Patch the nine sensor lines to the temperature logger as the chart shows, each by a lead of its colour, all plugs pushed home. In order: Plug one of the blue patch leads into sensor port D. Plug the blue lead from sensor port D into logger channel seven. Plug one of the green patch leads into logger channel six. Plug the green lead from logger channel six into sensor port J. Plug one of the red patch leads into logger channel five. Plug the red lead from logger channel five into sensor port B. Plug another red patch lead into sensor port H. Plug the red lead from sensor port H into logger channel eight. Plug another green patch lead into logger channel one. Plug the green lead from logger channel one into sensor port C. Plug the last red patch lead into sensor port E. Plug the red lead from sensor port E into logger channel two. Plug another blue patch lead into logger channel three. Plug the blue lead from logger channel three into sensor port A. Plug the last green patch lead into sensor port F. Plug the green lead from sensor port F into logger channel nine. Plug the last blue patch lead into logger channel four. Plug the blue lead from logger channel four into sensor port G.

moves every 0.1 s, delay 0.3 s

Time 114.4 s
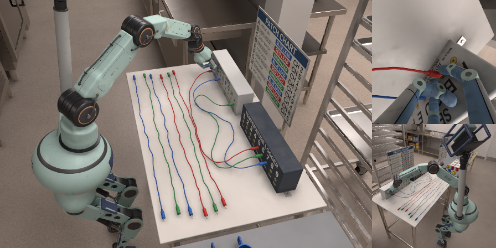C543 R536748615543590511586456524029t500528600i517509646m483509646e456658548

R489501497500502501500
R489501497500502501500t500500502
R490502497
hold
R499500500500500501500
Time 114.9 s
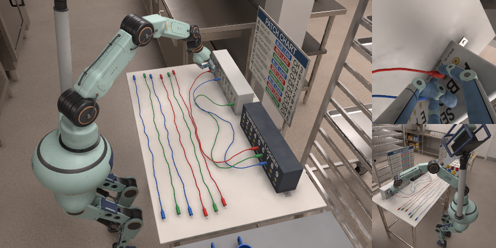C543 R533749614542590511587456522028t500528601i517509647m483509646e455656547

hold
R500500500
Ri492496501m508496501
hold
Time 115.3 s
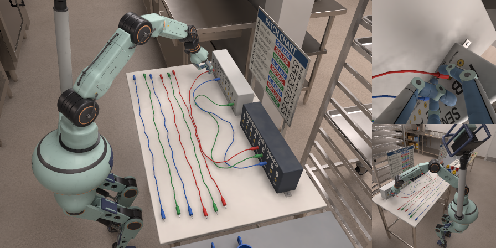C543 R531749614541591510588457522028t500528603i517509647m483509646e454655547

Ri491495500m508496501
Rm507496499
Ri491495496m510495497
Ri489495495m513494495
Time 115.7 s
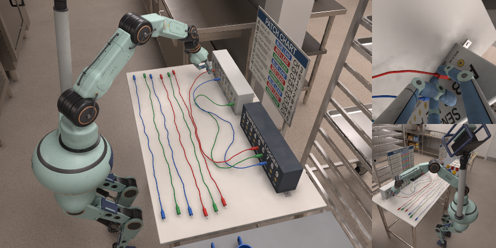C543 R531749614541591510588458522021t500528603i512507648m488507648e454655547

Ri487496494m514494494
Rt500500499i485497492m515495492
Rt500500498i484498491m514497492
Ri484500491m512500493
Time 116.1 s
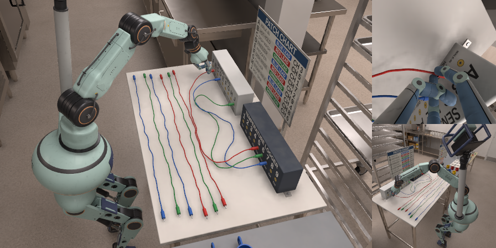C543 R531749614541591510588457522015t500528603i509503648m492503648e454655547

hold
hold
hold
R501498501
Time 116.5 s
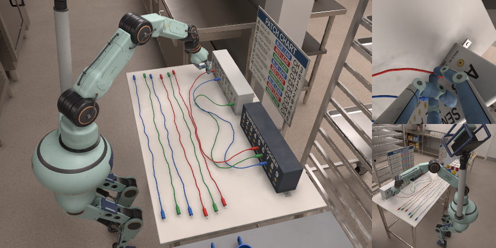C543 R531749614541591510588458522015t500528601i508503647m491504648e454655547

R502498501
R504498501
R506498501
R507498502t500500499i499503501m504502499
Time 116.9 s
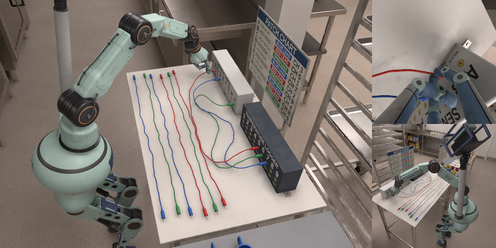C543 R531749614541591510588458522015t500528601i507503646m491504647e454655547

R508499502i499506502m506505499
R509500502i498510504m509509500
R509501502t500500501i495514503m509511500
Ri496514503m508512501
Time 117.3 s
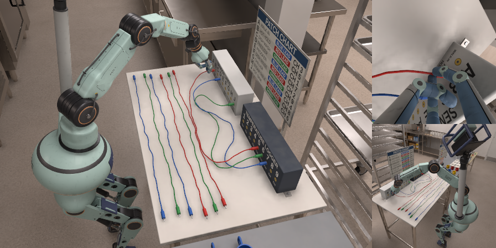C543 R532748615541591510588458522015t500528600i508500646m491500646e455657548

Rt500500502i495514501m507513500
hold
hold
Rt500500501i508504500m492504500
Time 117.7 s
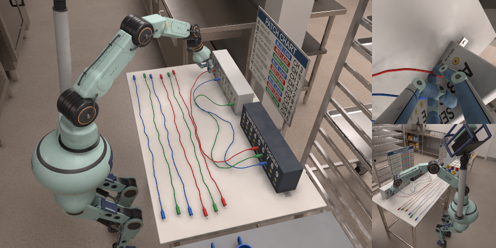C543 R533748615541591510588458522015t500528601i509501648m492500647e456657548

Rt500500499
Rt500500498i508504500m492504500
Ri509505500m493507499
Ri503503500m496505500
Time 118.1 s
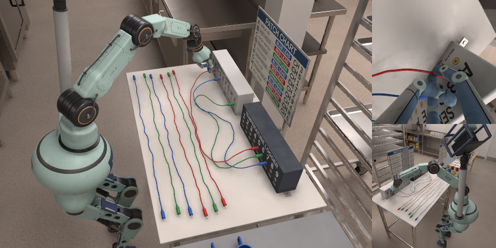C543 R534748615541591510588458522020t500528602i513503648m488501646e456658548

Ri500503499m499504500
Rt500500501i497502499
Rm501502500
Rt500500502i499501500m501501500
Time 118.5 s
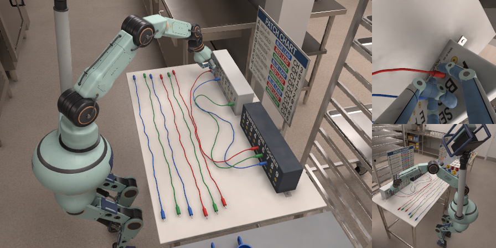C543 R535748615541591510588458522029t500528600i518508647m482508646e456658548

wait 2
R495492498500498500500
R488484497500496500500
R482480497500492500500
R479481498500488500500
R479489500500484500500
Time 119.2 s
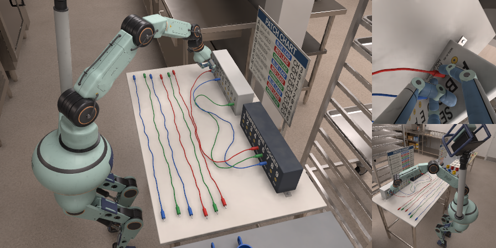C543 R533746615541590511587457523028t500528602i517509647m483509646e454654546

R481498502500482500500
R483502502500482500500
R483502502499481501500
R483502502499481501500
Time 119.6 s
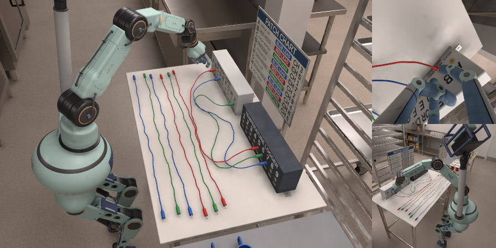C543 R524740614539590519581457541028t500528602i517509647m483509646e449646541

R482502503500481500500
R482502503500481500500
R482502503500481501500
R483501503500482501500
